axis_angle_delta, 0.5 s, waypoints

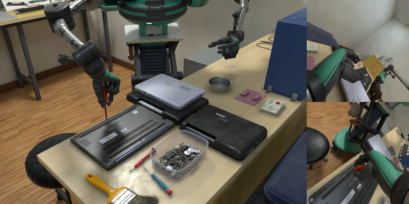R 528 -228 89, 17 -1 -99, -89 44 -15, 9, tips 16 33 124, 24 59 125, 5 56 125, -10 43 56, -22 42 51. L 363 211 207, 37 -93 -2, -93 -36 -3, 42, tips 15 -18 124, 23 -75 126, 6 -75 125, -10 -40 66, -21 -39 60. Base. Camera 1373 -137 584, -85 8 -51, 11 99 -2

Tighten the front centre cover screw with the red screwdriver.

right position: 0.0 -0.1 0.2; rotation: -0.06 -0.03 -1.00 0.6; gripper: 0.1; thumb: 0.1 1.6 -0.6; index: -0.2 -0.8 -0.3; middle: 0.0 -0.4 -0.2; ring: 0.0 0.0 0.0; little: 0.0 0.0 0.0
left position: 0.0 0.0 0.0; rotation: -0.71 -0.57 -0.42 0.5; gripper: 4.2; thumb: 0.0 0.0 0.0; index: 0.0 0.0 0.0; middle: 0.0 0.0 0.0; ring: 0.0 0.0 0.0; little: 0.0 0.0 0.0
base: 0.0 0.0 0.0
